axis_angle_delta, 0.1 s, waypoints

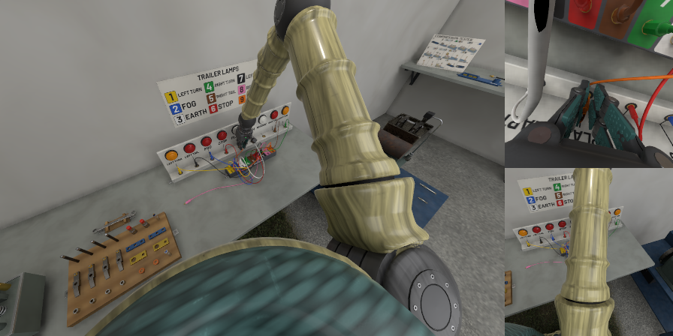R 849 -316 65, 33 4 -94, -14 99 0, 11. Base. Head -26 49. Camera 120 -35 745, 59 -29 -75, -44 -90 0

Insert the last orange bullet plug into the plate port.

position: -0.1 -0.1 -1.2; rotation: 0.01 0.99 0.15 0.4; gripper: 0.0
base: 0.0 0.0 0.1
head: 0.1 0.0
